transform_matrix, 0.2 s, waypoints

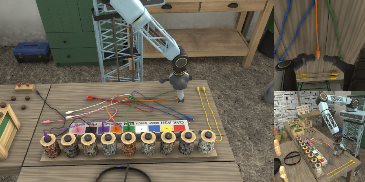R 579 186 827, -3 15 -99, -95 29 7, 22, tips 0 -24 158, 30 125 157, 0 22 160, -30 125 157. Camera 1418 -291 1751, -70 19 -69, 28 96 -1
matrix: -0.297 -0.955 -0.026 0.579 -0.946 0.290 0.147 0.186 -0.133 0.068 -0.989 0.827; gripper: 0.022; thumb: 0.000 -0.024 0.158; index: 0.030 0.125 0.157; middle: 0.000 0.022 0.160; ring: -0.030 0.125 0.157

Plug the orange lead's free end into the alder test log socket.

matrix: -0.297 -0.955 -0.024 0.580 -0.945 0.291 0.147 0.184 -0.134 0.066 -0.989 0.809; index: 0.030 0.125 0.156; middle: 0.000 0.022 0.161
